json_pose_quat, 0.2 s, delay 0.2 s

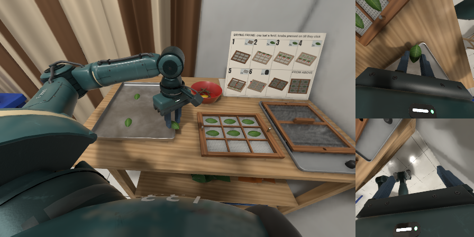R 418 -360 129, 0 0 -100, 0 -100 0, 110. L 373 233 70, -1 0 -100, -94 34 1, 28. Base. Head 32 44. Camera 99 44 408, 61 38 -70, 53 -85 0
{"right": {"position": [0.418, -0.360, 0.129], "rotation": [0.001, 1.000, -0.001, 0.000], "gripper": 0.110}, "left": {"position": [0.373, 0.233, 0.070], "rotation": [0.004, 0.575, -0.818, -0.004], "gripper": 0.028}, "base": [0.000, 0.000, 0.000], "head": [0.558, 0.769]}

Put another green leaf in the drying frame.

{"right": {"rotation": [0.000, 1.000, -0.001, 0.000]}, "left": {"position": [0.406, 0.141, 0.069], "rotation": [0.002, 0.691, -0.723, -0.003], "gripper": 0.024}, "head": [0.555, 0.769]}
